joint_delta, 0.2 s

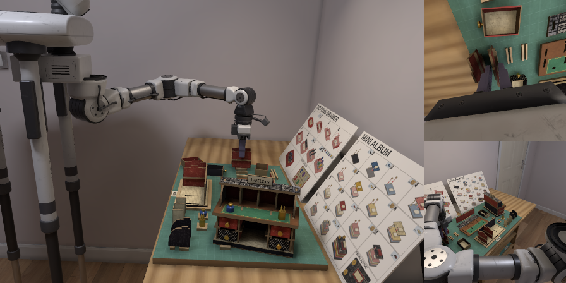R joints -44 97 91 89 83 89 -36, 801 -13 88, 1 -1 -100, -17 -99 1, 16. Torso joints 608. Base. Camera 480 -1208 506, 16 94 -29, 99 -16 3

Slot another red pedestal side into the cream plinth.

R500500500500500500500485 B500500500
